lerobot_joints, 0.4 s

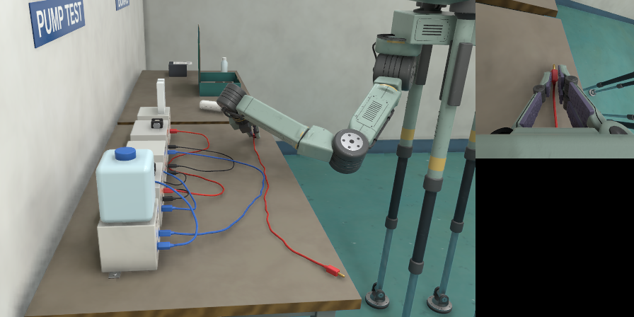R joints -63 60 73 100 68 97 47, 655 -43 35, -27 -72 -64, -95 8 31, 11. Torso joints 569. Base. Camera 668 1424 512, 2 -93 -36, -100 -3 2
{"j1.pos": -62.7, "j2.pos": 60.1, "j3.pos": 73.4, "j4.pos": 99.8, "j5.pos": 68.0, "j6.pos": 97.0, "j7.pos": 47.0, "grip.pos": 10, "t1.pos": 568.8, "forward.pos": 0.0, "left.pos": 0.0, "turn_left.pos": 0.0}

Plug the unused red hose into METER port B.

{"j1.pos": -63.6, "j2.pos": 63.2, "j3.pos": 68.9, "j4.pos": 104.4, "j5.pos": 68.2, "j6.pos": 90.4, "j7.pos": 35.3, "grip.pos": 0, "t1.pos": 568.7, "forward.pos": 0.2, "left.pos": 0.0, "turn_left.pos": 0.0}
